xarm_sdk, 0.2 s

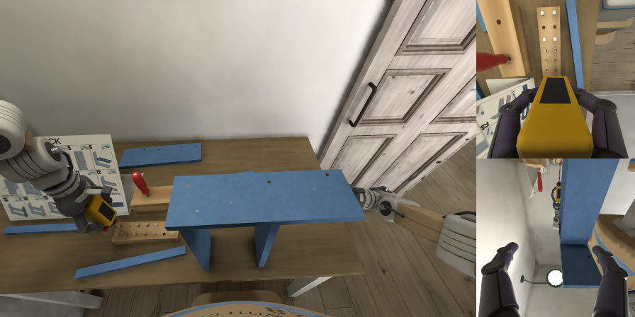R 374 -233 203, -3 96 28, -100 -3 0, 123, tips 0 -70 146, 0 69 146. L 337 352 181, 1 -2 -100, -100 -1 -1, 35, tips 0 26 145, 0 -26 146. Base. Camera 95 -2 674, 66 -2 -75, -4 -100 0
right.set_servo_cartesian([373.5, -233.1, 203.2, 0.5, 73.9, 92.5])
right.set_gripper_position(831)
right.move_thumb(0.0, -70.5, 145.7)
right.move_index(0.0, 69.5, 146.2)
left.set_servo_cartesian([336.6, 351.9, 181.3, -179.4, -1.2, -89.6])
left.set_gripper_position(233)
left.move_thumb(0.0, 25.7, 145.3)
left.move_index(0.0, -25.5, 146.0)
base.move(0.0, 0.0, 0.0)

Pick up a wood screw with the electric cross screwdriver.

right.set_servo_cartesian([373.7, -233.2, 203.3, 0.4, 73.8, 92.3])
right.set_gripper_position(832)
right.move_thumb(0.0, -71.2, 145.6)
right.move_index(0.0, 69.5, 146.1)
left.set_servo_cartesian([335.6, 351.9, 178.0, -180.0, -1.7, -89.6])
left.set_gripper_position(134)
left.move_thumb(0.0, -12.6, 125.6)
left.move_index(0.0, 25.6, 113.1)
